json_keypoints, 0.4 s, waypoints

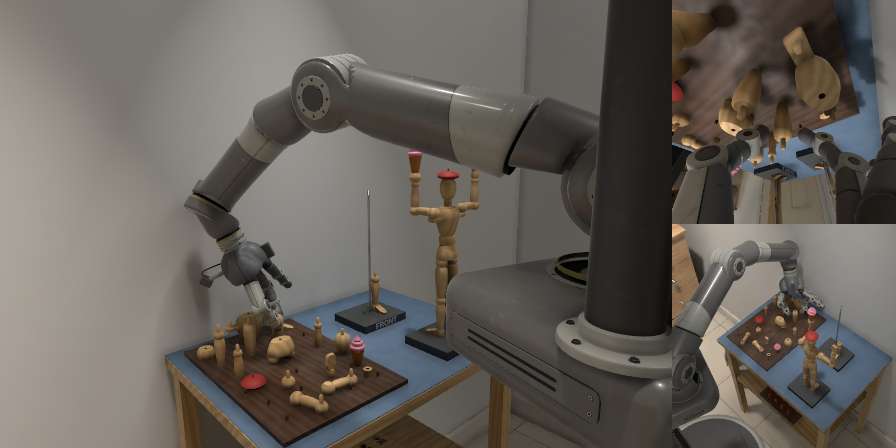R 644 257 80, -10 -42 -90, 95 -32 5, 38, tips 0 -31 176, 30 124 157, 0 29 178, -30 125 157. Camera -278 472 454, 91 -36 -19, -37 -93 -3
{"arm": {"points": [655.5, 306.7, 188.1, 616.7, 266.0, 78.3, 671.2, 247.7, 80.9], "thumb": [0.0, -31.5, 175.5], "index": [30.3, 123.8, 157.5], "middle": [0.0, 29.4, 178.1], "ring": [-30.3, 125.0, 156.7]}}

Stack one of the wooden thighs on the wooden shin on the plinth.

{"arm": {"points": [654.9, 307.1, 178.7, 616.5, 266.1, 68.7, 671.5, 248.1, 71.5], "thumb": [0.0, -32.4, 175.4], "index": [30.3, 124.4, 156.9], "middle": [0.0, 29.1, 178.1], "ring": [-30.3, 124.0, 157.5]}}
